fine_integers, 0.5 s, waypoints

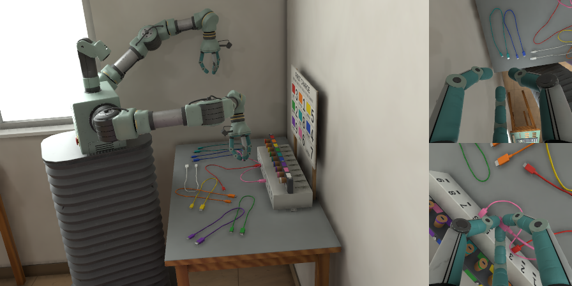R 563 -224 123, -5 -37 -93, 12 92 -37, 7, tips 0 -10 143, 11 6 144, -11 6 144. L 600 178 407, 0 0 -100, 0 -100 0, 30, tips 0 23 147, 20 -11 147, -20 -11 147. Camera -118 -1737 902, 32 86 -39, 93 -37 -7
56270,-22392,12338,-1917,-30498,5898,733,0,-975,14292,1116,595,14408,-1119,579,14406,59974,17750,40682,-31415,-8,33,2960,0,2279,14687,1964,-1131,14674,-1987,-1149,14661

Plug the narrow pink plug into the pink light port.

56705,-31592,12284,9467,-30309,8394,592,0,-968,14253,-1091,311,13109,1068,397,13109,59966,17692,40686,-31400,-10,31,3052,0,2302,14654,2015,-1176,14672,-2013,-1177,14673
